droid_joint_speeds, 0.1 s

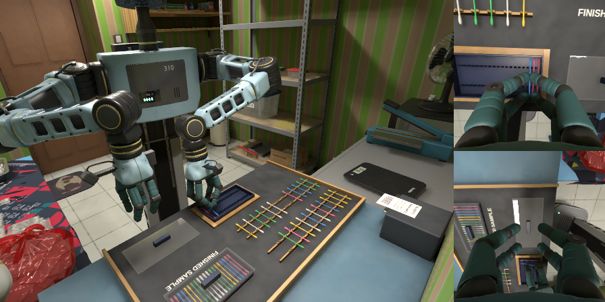R joints 75 45 -71 99 -100 99 40, 490 -192 145, 0 0 -100, -98 -21 0, 26, tips 19 -21 131, 19 21 131, -19 21 131, -19 -21 131. L joints 91 13 -108 98 -105 74 14, 441 -7 52, 21 5 -98, 24 -97 0, 0, tips 19 7 131, 19 -6 131, -19 -8 131, -19 8 131. Torso joints 712. Base. Camera 986 -249 492, -78 45 -43, 51 86 -4

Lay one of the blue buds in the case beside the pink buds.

[0.00, 0.00, 0.00, 0.00, 0.00, 0.00, 0.00, 0.76, 0.000, 0.000, 0.000, 0.000, 0.000, 0.000, 0.000, 0.000, 0.000, 0.000, 0.000, 0.000, 0.00, 0.00, 0.00, 0.01, 0.00, 0.00, 0.00, 1.00, 0.000, 0.030, 0.005, 0.000, -0.035, 0.010, 0.000, -0.028, 0.010, 0.000, 0.030, 0.009, 0.000, 0.000, 0.000, 0.00]
